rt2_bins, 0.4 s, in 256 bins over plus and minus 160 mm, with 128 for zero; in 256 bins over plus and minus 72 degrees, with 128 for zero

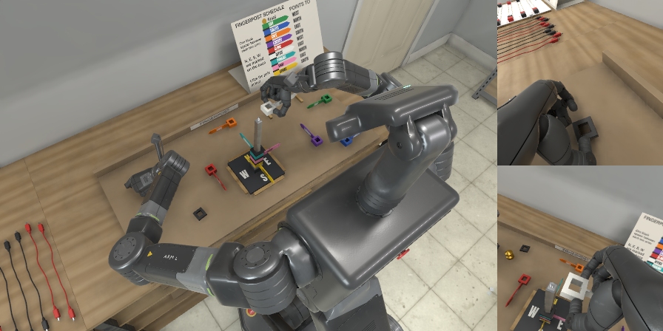R 403 -89 311, 0 36 -93, 100 0 0, 17, tips 17 23 107, 17 66 109, 6 45 63, -10 43 56, -22 42 51. L 571 305 38, 44 -6 -90, -14 -99 0, 26, tips 17 -18 106, 16 -75 107, 6 -43 74, -10 -40 66, -22 -39 59. Base. Camera -76 328 1004, 43 -31 -85, -57 -82 1

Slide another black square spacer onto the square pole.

0 129 144 128 128 128 128 250 128 128 128 128 128 128 128 128 128 128 128 128 128 128 128 128 127 116 128 128 129 184 128 128 128 128 128 128 128 128 128 128 128 128 128 128 128 128 128 128
